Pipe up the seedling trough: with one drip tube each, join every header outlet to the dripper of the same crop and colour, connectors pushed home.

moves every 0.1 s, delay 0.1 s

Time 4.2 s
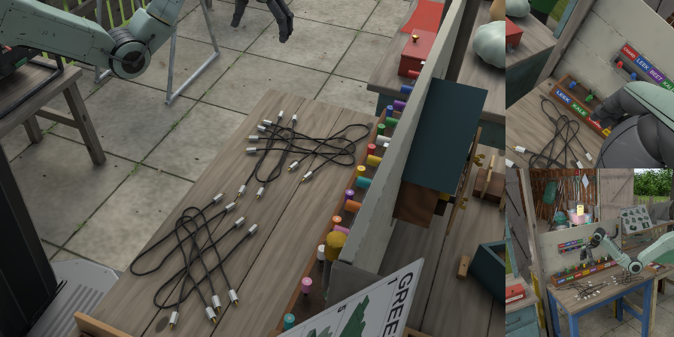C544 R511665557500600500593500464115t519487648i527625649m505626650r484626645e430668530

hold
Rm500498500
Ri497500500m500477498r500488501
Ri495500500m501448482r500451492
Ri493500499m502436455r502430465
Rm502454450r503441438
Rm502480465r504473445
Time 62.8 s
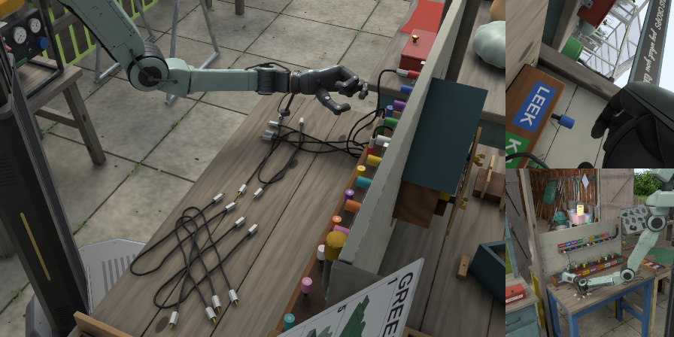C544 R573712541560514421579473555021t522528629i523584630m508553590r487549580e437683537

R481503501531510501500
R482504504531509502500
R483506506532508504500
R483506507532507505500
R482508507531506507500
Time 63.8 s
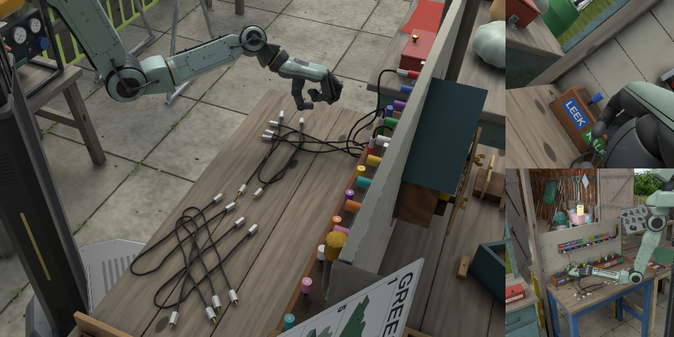C544 R550723551527594480594470487021t522528629i523584630m508553590r487549580e425687531

R476515515526500513500
R477517514523499513500
R483519511517499510500
R491522506509499505500
R496519501
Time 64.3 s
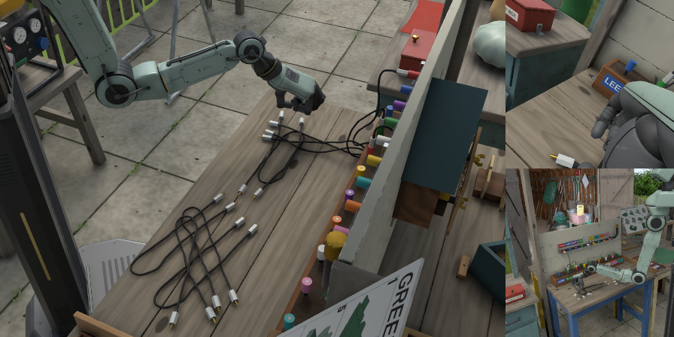C544 R538733560507598519598497481021t522528629i523584630m508553590r487549580e421688528

R499509500
hold
hold
hold
R504508497498497500500t500503500i500497500
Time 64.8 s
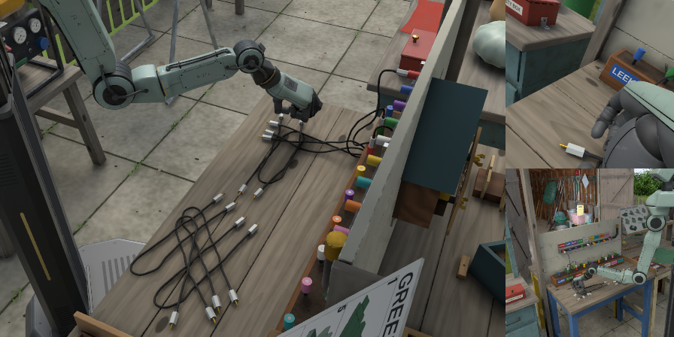C544 R538736560506598521598498481021t522528629i523584630m508553590r487549580e421689528

R508515495497494501500t500504500i500495500
R509517496497494501500t500504500
R507515496498496500500t500503500i500495500
R503512498499498500500i501495500
R500509500t500502500i501495500
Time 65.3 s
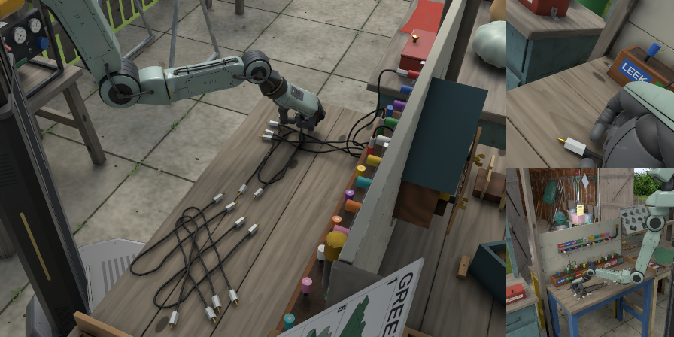C544 R541744558503599517599499490012t522533629i523577631m508553590r487549580e425688528

R499506500t500503500i501495500
Rt500503500i500495500
Rt500503499i500495500
Rt500504499i500495500
Ri501495500
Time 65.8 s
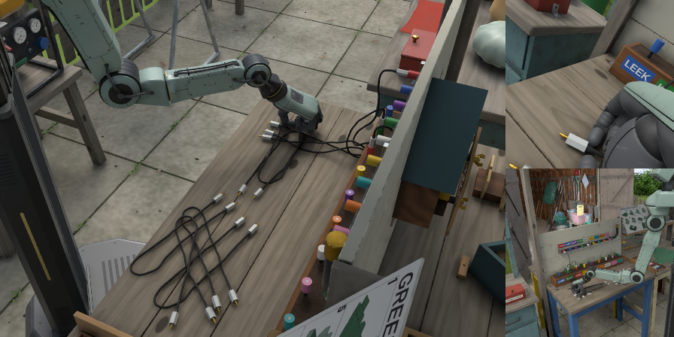C544 R541746558503599517599499489004t522538629i524570631m508552590r487549580e425688528

Rt500503500i501495500
Rt500504500i501495500
Rt500504500i500495499
Rt500505500i500495499
Rt501506497i501494497m500500499r500500499
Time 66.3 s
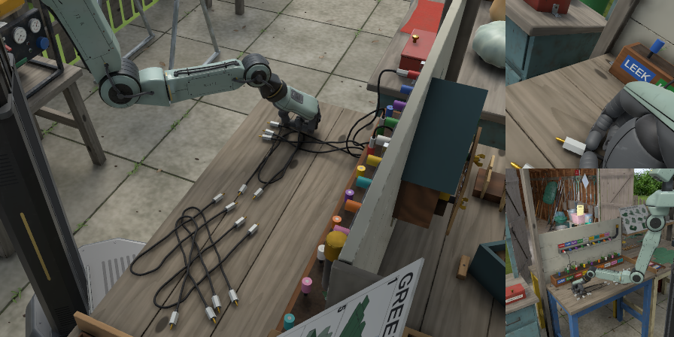C544 R541746558503599517599498489000t522541629i525564631m508552590r487549580e425688528

Rt502517491i503484490m500500497r500500497
Rt504527483i506476482m500500496r500500496
R500497500t504524486i505479485m500500496
R500494500t503520489i504482488m500500496r500500497
R500490500t502516492i503486491m500500496r500500497
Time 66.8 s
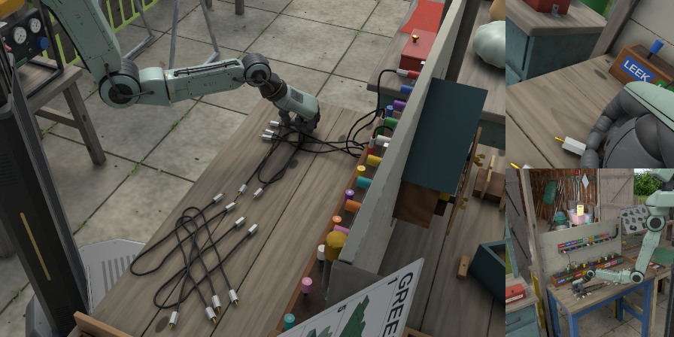C544 R541745558503599517599498489000t522544629i525562630m508553584r487549576e424688528

R500488500t502515493i503487492m500500496r500500497
R500492500m500500496r500501497
Rt502515492m500500496r500501497
hold
R500500500i503486491m500501497r500501497
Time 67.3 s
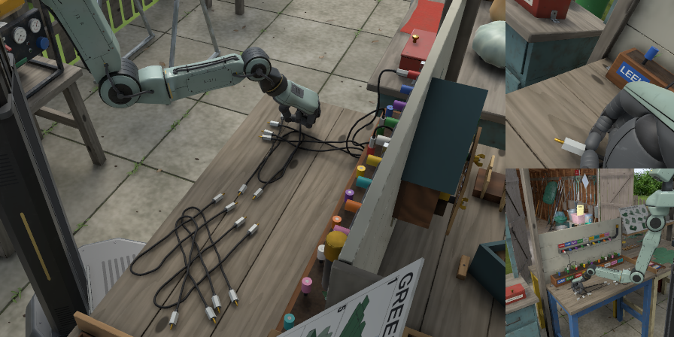C544 R541741558503599517599498489000t522544629i525562631m508553578r487550571e424688528

R500499499
R499496491
R498493482r500501498
R498491477
R498490474
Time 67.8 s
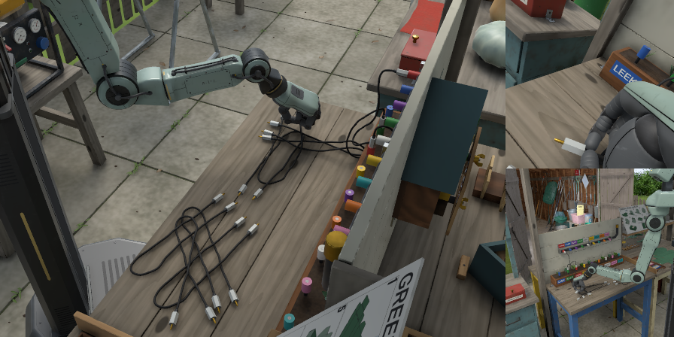C544 R540739551503599517599498490000t522544629i525562631m508554576r487551567e423688526

R498491471
R499493469
R499494466
R499496464t502517491i503485490
R499498464t503520489i504482488
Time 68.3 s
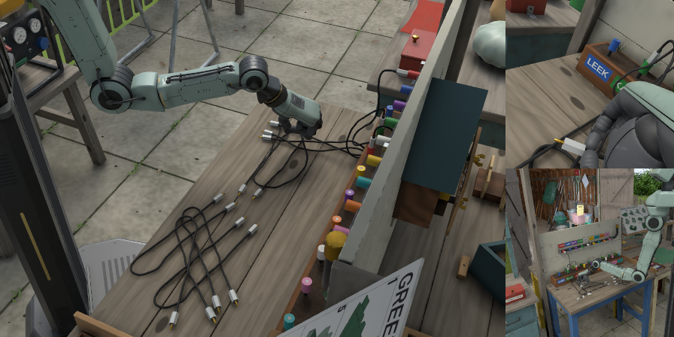C544 R540735533503599517599498490000t522544629i525562631m508554576r487551567e421689522

R499500463t503522487i504480485
R499502463t504525485i505478483
R499503463t505527482i506476480
R500505464t505530480i506473478
R500507465
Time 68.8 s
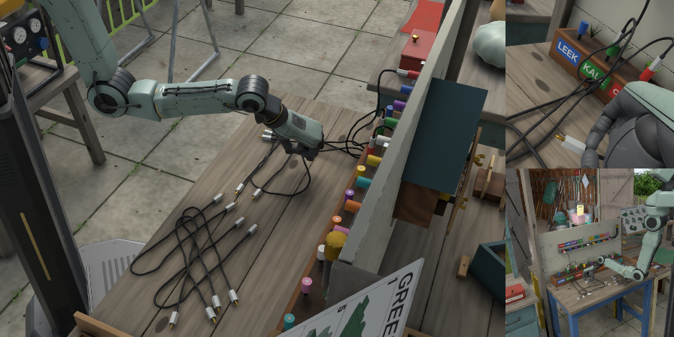C544 R539736513503598517599498490000t522545629i525562631m508554576r487551567e423688518

R500509467499500500500
R500509468
R500511471
R500513475
R499514479
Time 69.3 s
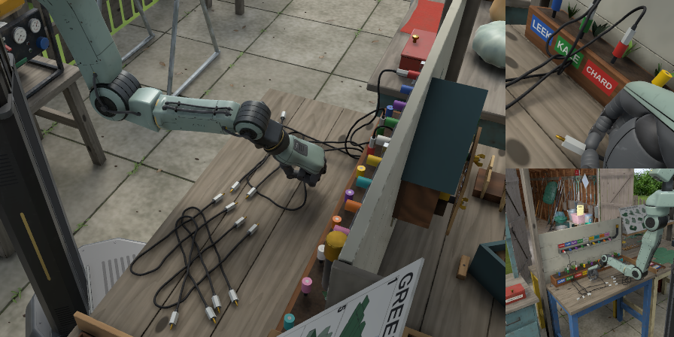C544 R539742496503599517599498490000t522545629i525562631m508554576r487551567e426687514

R500513484
R500508491
hold
Rt505526482i506475480m500501499r500501500
Rt504523486i505479484m500501497r500501498
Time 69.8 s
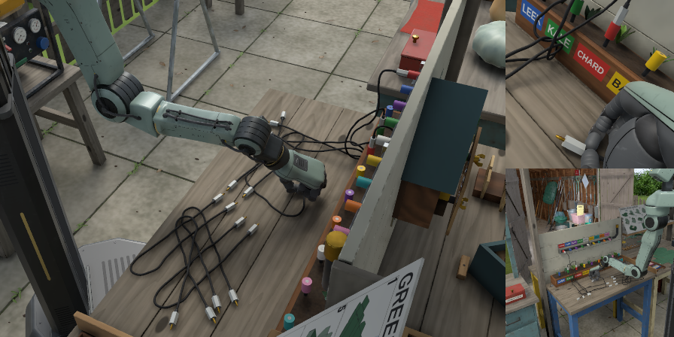C544 R539746491503599516599498490000t522545629i525562631m508554576r487552567e427687512

R500500500t503519489i504482487
Rt502515491i503485490
Rm500500501r500500501
R499492501t502511494i502491493m500499503r500499502
R498481503500498501500t501498499i499507498m500499507r500497507
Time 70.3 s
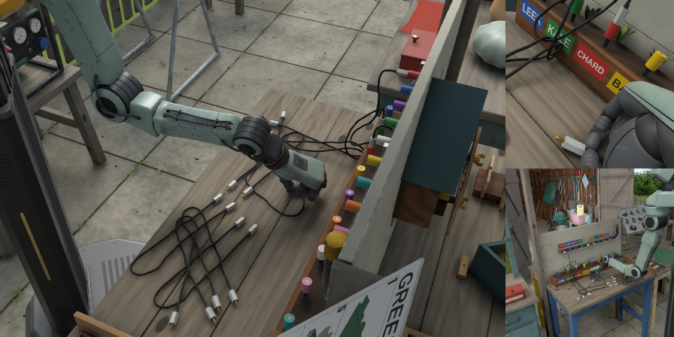C544 R539744491504599516599498490000t522544629i526562631m508554575r487552566e426687512

R491481514501491503500t501486498i497522499m500497510r500498509
R483488527501482505500t501483499i497525500m500500508r500498510
R478494536501475506500t500483502m500500507r500499508
R477494541502470506500t499491501i499507500m500500506
R481492542502467505500
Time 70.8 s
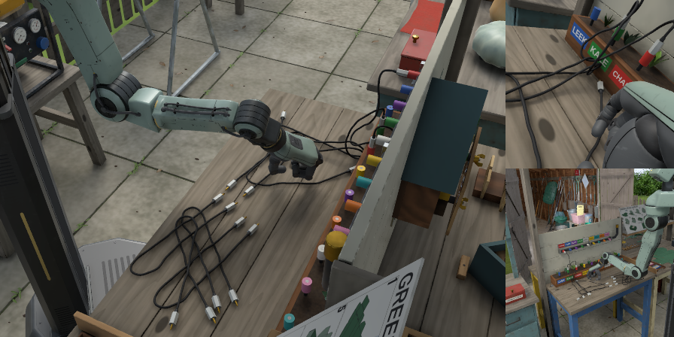C544 R529738506490598516596506526025t522526629i522588631m508553587r487549579e426687513

R487489541502467503500
R492489541503467501500
R494490541504467501500
R495491540504467500500
R495492540504467498500
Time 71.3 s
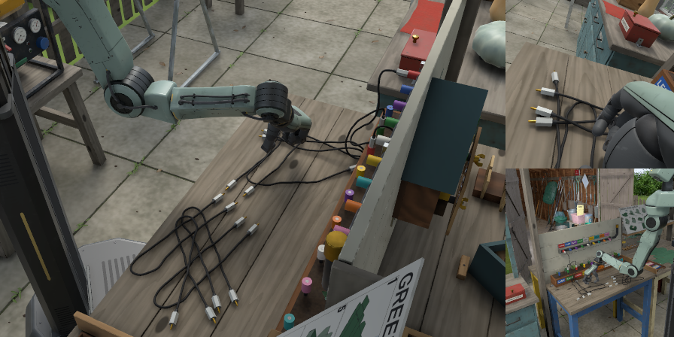C544 R524732529480598509562505578026t522525629i522588630m508552590r487549580e436684515

R495495536504470498500
R495500532504474498500
R496509522504483499500
R498518510502492500500
R499515503
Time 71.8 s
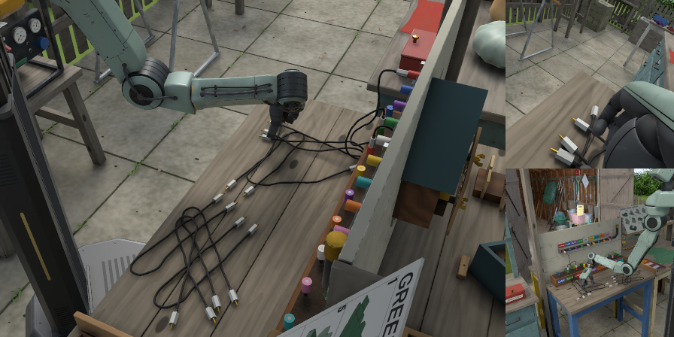C544 R521735543480598506527499596026t522525629i522588630m508552590r487549580e444681518

hold
R500501500
hold
Rt500501500i500499500
R501502502501505500500t501504500i501496500
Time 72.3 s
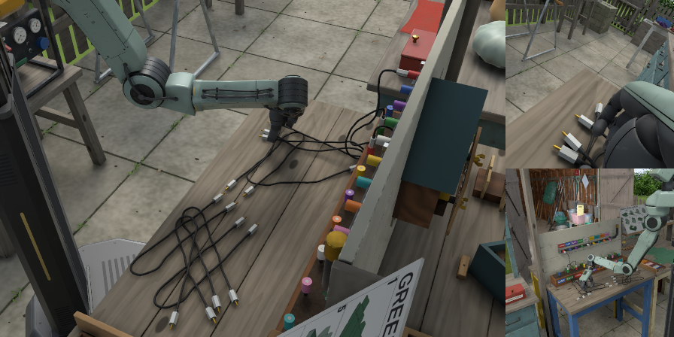C544 R521737543480598507527499596026t522525629i522588630m508552590r487549580e444681518

R501505504501511500500t501508500i501493500
R501506505500515500500t500510500i501490500
R502506506499516499500t500509500i501490500
R502507506500516499500t500506500i500495500
R502507506500516500500t500501500i500499500
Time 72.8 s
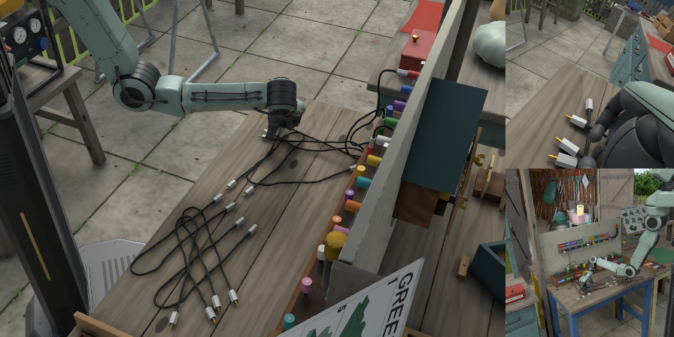C544 R522740546483598512551499586008t522537629i524576630m508552590r487549580e436684519

R502504504500511500500t501502497i502492496m500500498r500500498
R500501501500505499500t500496500i500498500m500501500r500499500
R500500500500501499500t500499500r500500501
Rt500500501i500501502m500500501r500500501
Rt501512496i502490496m500500498r500501498
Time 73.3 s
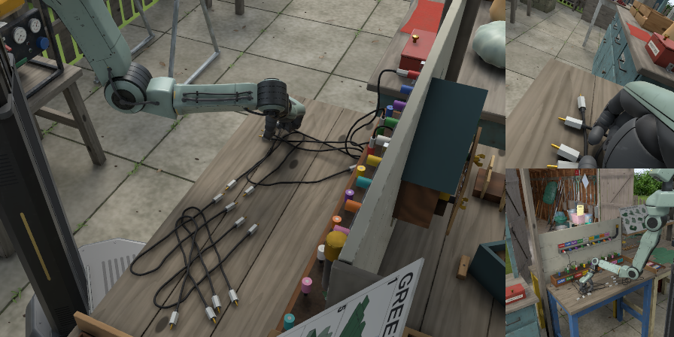C544 R523741547484598514560498580008t523536628i524573630m508553589r487548580e432686520

Rt500501500i500501500m500499500r500500499
R500503500t499500501i499503501m500500501r500500501
R500508500
R499507500r500500501
R500503500
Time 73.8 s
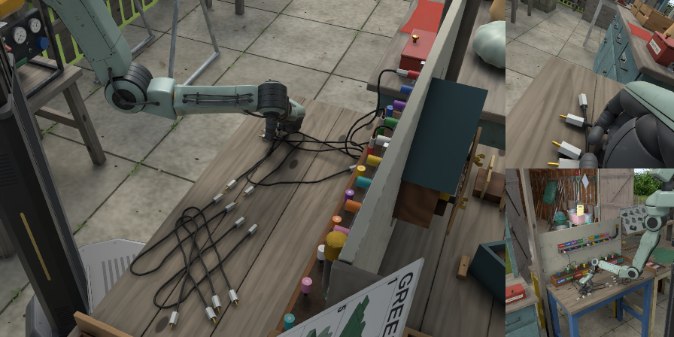C544 R523743547484598514560499580005t522539629i524573630m508553590r487549580e432686520

R501502501
R503502504
R503503505
R503504505
R502504504
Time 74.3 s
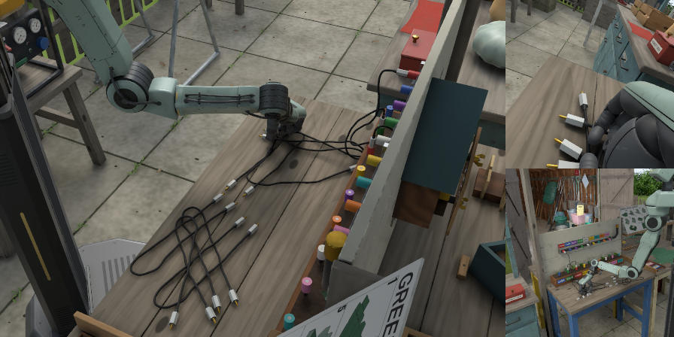C544 R524745549484598514560499580004t522540628i524573630m508553590r487549580e434685520

R501504504
R501503504
hold
Rt501499501
hold
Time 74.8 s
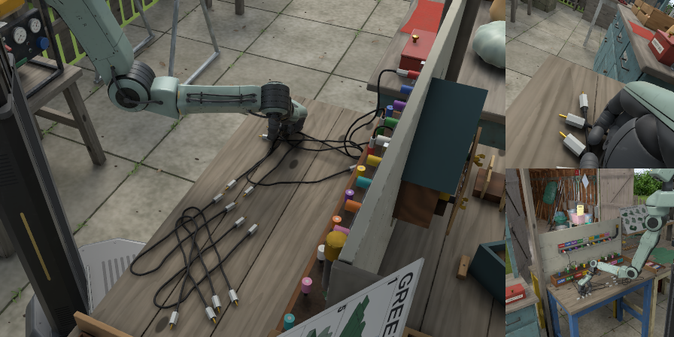C544 R525745550484598513560499580004t522539628i524573630m508553590r487549580e434685520

hold
Rt500501501i500499500
Rt500504501i500495500
hold
Rt500504500i500495500
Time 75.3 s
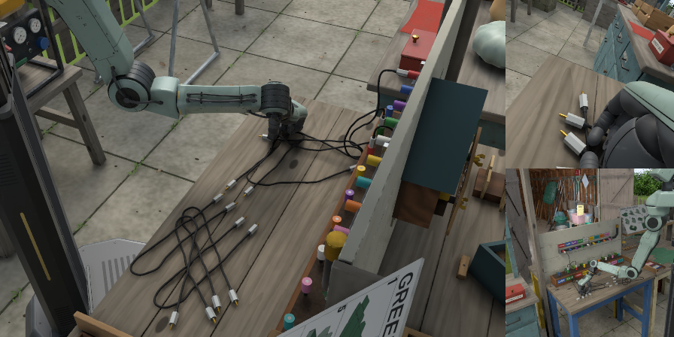C544 R525746550484598513560499580000t522542628i524570631m508553590r487549580e434685520

R500502500t500503500i500495500
Rt500503500i501495500
Rt500503500i500500499
Rt500504500
Rt501508496i502490495m500500498r500500498
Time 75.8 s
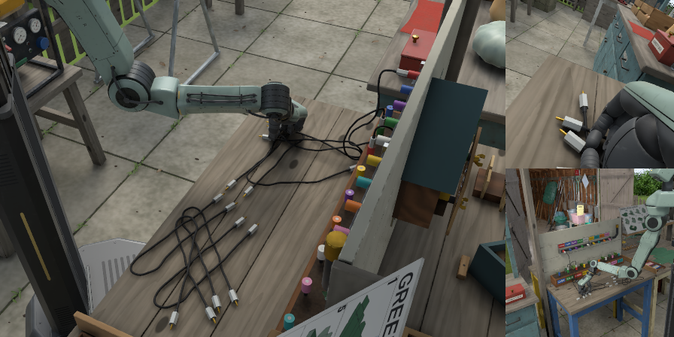C544 R525746550484598514560499580000t522546628i525567630m508553590r487549580e434685520

Rt503517489i504480488m500499496r500500496
Rt504526481i506472480
Rt505527481m500500496r500500496
Ri506473479m500500496r500500497
Rt505528480i507472479m500500496r500500497
